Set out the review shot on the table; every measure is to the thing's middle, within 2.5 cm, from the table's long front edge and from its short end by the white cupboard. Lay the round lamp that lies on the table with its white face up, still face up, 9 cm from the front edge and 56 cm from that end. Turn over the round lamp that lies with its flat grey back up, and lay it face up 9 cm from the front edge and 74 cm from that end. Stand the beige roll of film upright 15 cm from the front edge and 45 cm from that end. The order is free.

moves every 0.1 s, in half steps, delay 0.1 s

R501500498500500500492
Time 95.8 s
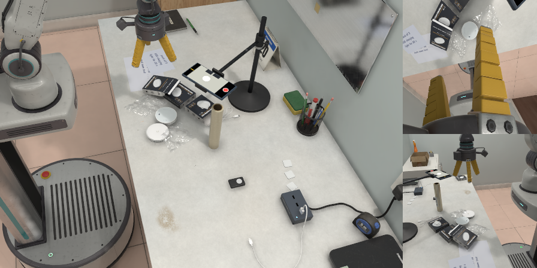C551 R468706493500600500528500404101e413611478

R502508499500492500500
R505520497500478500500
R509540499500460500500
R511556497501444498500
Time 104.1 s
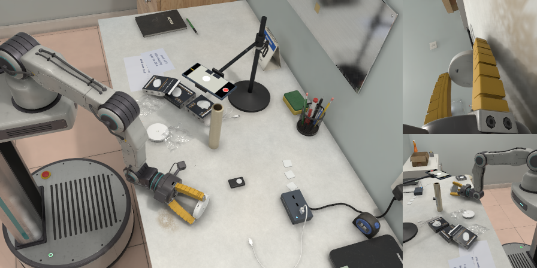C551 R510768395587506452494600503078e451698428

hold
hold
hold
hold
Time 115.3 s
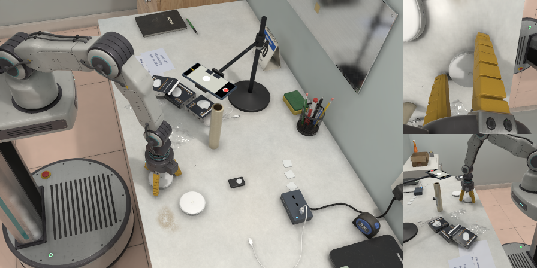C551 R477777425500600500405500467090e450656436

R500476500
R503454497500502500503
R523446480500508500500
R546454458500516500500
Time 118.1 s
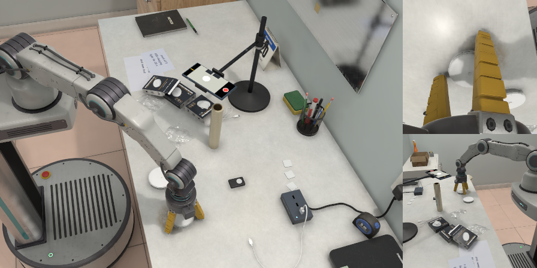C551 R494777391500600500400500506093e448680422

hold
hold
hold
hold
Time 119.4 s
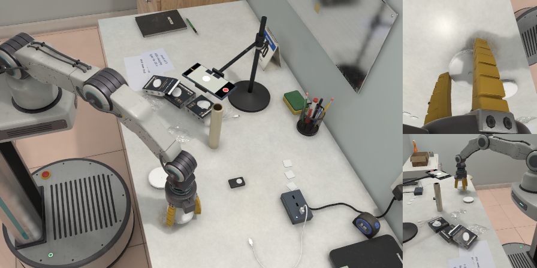C551 R494768391500600500400500506078e447672422

hold
hold
R492500520500496500500
R483500543500490500500
R473498567500484500500
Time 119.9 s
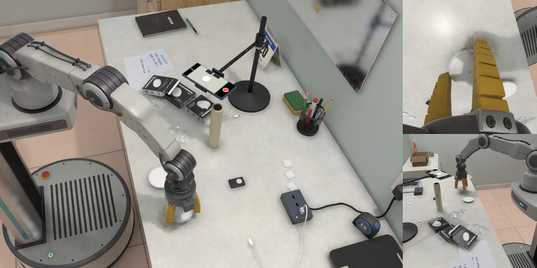C551 R493768393500600500400500504078e447671423

R466498584500478500500
R463498595500476500500
R460498598500474500500
R460500598500472500500
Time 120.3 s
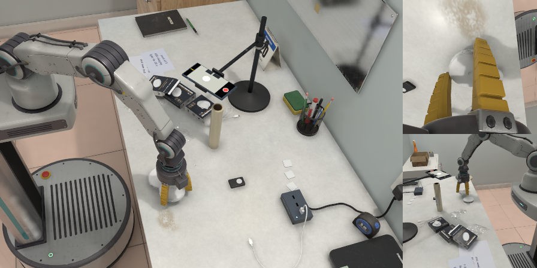C551 R486768411500600500401500488078e447658430

R460500598501472502500
R460500598501470502500
R461500599500468500500
R460502598500466500500
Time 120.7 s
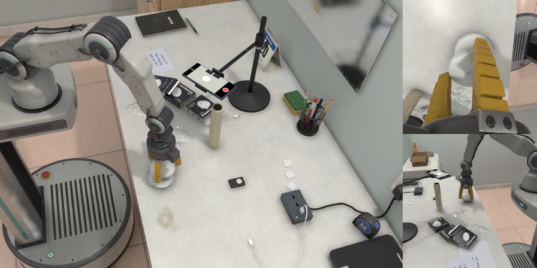C551 R477768433500600500406500466078e448649441

R460502597499466502500
R463500595499466502500
R464500591499464502500
R467502582500466500500
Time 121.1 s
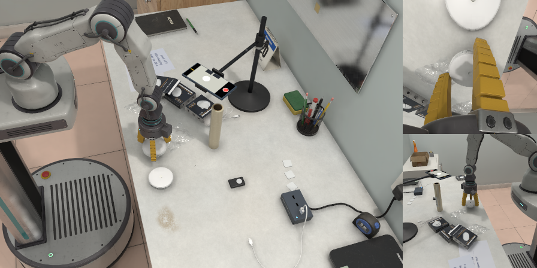C551 R468769454500600500418500443078e450644455

R470508570500470500500
R479518550499478502500
R489528530499488502500
R497534511500494500500
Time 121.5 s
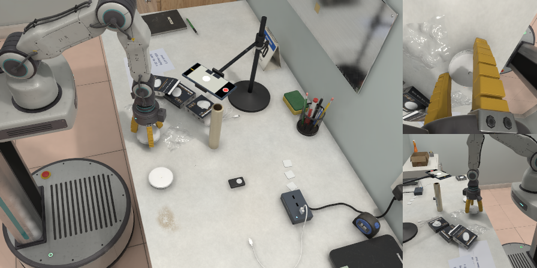C551 R463771467500600500430500428078e451644467

R499534504500498500511
R498520499
hold
R501500498
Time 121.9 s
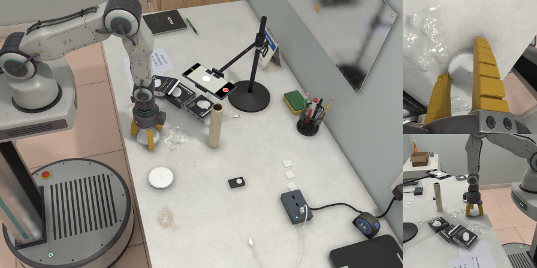C551 R462777468500600500432500427085e454650468

hold
hold
R500478500
R502456501501500498511
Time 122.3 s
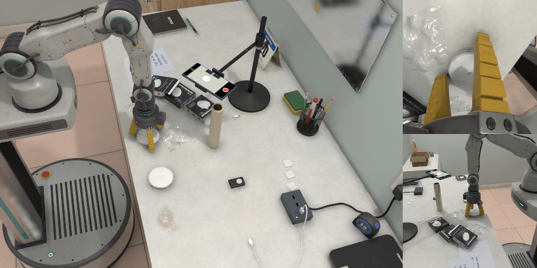C551 R462777468499600500432500427090e454650468

R515440498499502489500
R528438498500506481500
R541452496500508473500
R547470496501508469500
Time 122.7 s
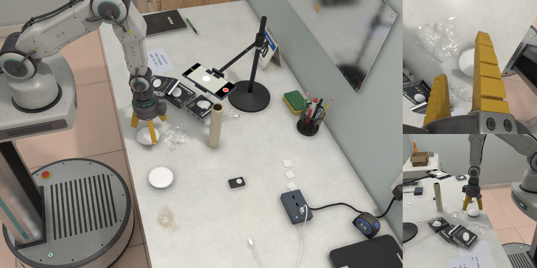C551 R467764468510599500430507429094e448640468

R549478496502508467500
R551478497502508465500
R552476495503510463500
R550476494503510463500
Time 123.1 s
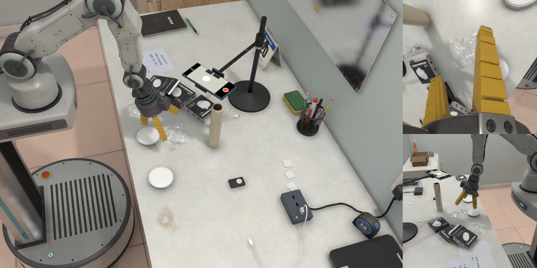C551 R477759467534594500430525434101e446636468

R550476494502508465500
R549478496502508465500
R551478497505508464500
R549478496505506464500
